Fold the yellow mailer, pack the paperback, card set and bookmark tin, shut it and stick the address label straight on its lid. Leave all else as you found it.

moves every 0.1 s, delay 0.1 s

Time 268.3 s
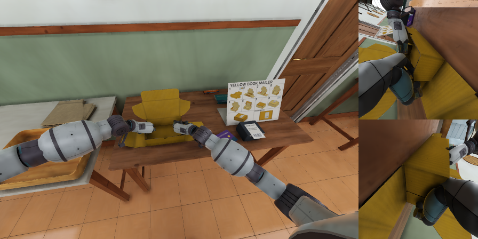C546 R504657393500536593400506498000t525544632i529564634m508557587e614636269 L449662378487582556402496482000t524453632i528435635m509444578e355581268 E491547

hold
Rm500500496 L499503501t501490495i502510494
L500502501t500499500i500501500
L500501500t500501500i500499500
Ri503484489m500500497 L501500500
L501500500t500501500i499499500
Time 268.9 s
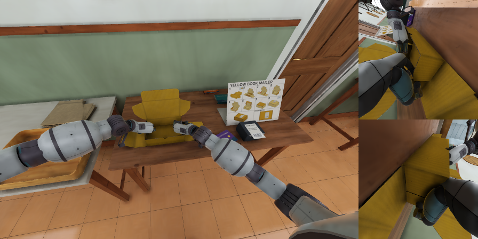C546 R504657393500536593400506498000t525544632i529564634m508558585e614636269 L449662377486582556402496482000t524455633i528433636m509444578e355581268 E491547

L501497500t500499500i499501500e499495502
L501484499496500499500t500503499i499497499
L500467498491500498500t500508500i499491499m500501504
L497453496485500497500t500513500i498485499m500502508
L490451493481499495500t500513502i498486500m500501510
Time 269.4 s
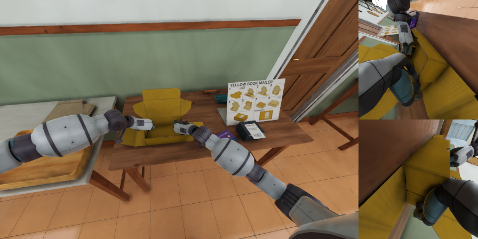C546 R504657393500536593400506498000t525544632i528563634m508559584e614636269 L449651375488588547402496482006t524462633i527425635m509445582e353572270 E491547

L471464490480496490500t500511502i498489500m500501509
L452482487479493485500t500510502i499491500m500500507
L440496486480491483500t500507500i499493500
L441501487481491483500t500503499e487502471
L449512490485495484500t500499498e492508478
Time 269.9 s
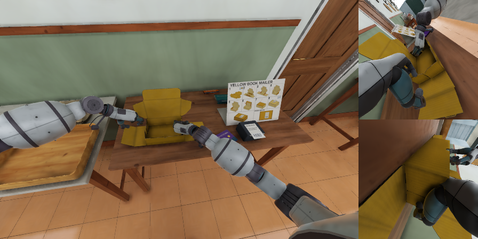C546 R504657393501536593400506498000t525544632i528563634m508559584e615636269 L428642368507599515405511471027t524476634i525410635m509446592e346567259 E491547

L458522494490499485500m500500501e498515485
L470533496496503488500t500499500
L479533500500504490500
L487533501502505493500
L490528502502504494500
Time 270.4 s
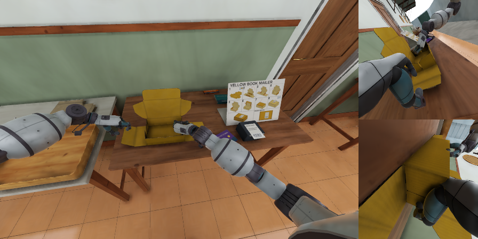C546 R504657393501536593400506498000t525544632i528563634m508559584e614636269 L414655365527596508408528473026t524474634i525410635m509446593e348577255 E491547

L495517502
L498508501500501499500
hold
hold
hold
hold
